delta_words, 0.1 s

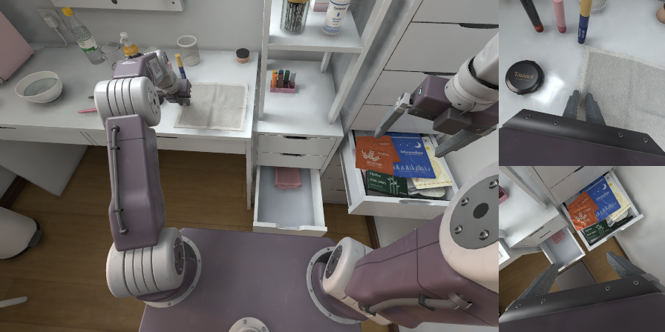R 337 371 291, 7 98 16, 91 0 -41, 110. L -253 607 665, 2 90 44, 100 0 -4, 17. Camera 1375, 0 85 52, 100 0 0

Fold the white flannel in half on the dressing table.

R away 1 L right 4 down 2 close 7
